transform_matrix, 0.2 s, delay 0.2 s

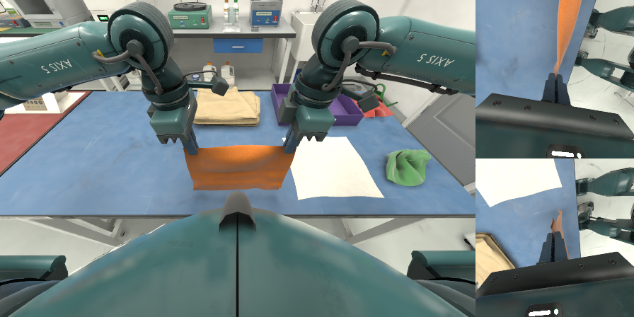R 352 -118 197, 0 6 -100, -100 0 0, 3. L 350 103 195, 0 -7 -100, -100 0 0, 3. Base. Head 0 52. Camera 105 0 465, 62 0 -78, 0 -100 0
right matrix: 0.002 -1.000 0.003 0.352 -0.998 -0.002 0.062 -0.118 -0.062 -0.003 -0.998 0.197; gripper: 0.003
left matrix: -0.005 -1.000 0.004 0.350 -0.998 0.005 -0.067 0.103 0.067 -0.005 -0.998 0.195; gripper: 0.003
base: 0.000 0.000 0.000
head: -0.001 0.900

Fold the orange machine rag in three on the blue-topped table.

right matrix: 0.002 -1.000 -0.001 0.320 -0.998 -0.002 0.062 -0.119 -0.062 0.001 -0.998 0.212; gripper: 0.006
left matrix: -0.004 -1.000 0.000 0.317 -0.998 0.004 -0.067 0.103 0.067 0.000 -0.998 0.209
head: -0.004 0.899
